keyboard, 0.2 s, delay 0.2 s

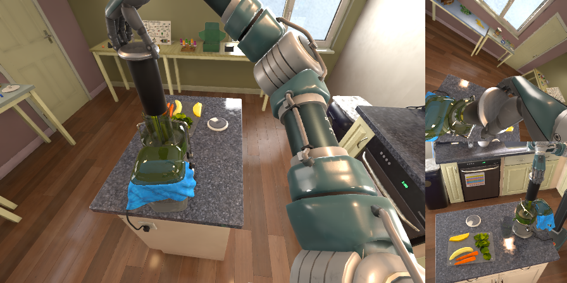R -194 147 466, 4 100 4, -93 2 37, 90, tips 14 -10 124, 21 94 125, 4 95 126, -12 94 122, -28 99 105. Base. Head -28 45. Camera 724, 0 71 71, 100 0 0

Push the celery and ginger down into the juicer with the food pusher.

> a1 f3 s1 x15
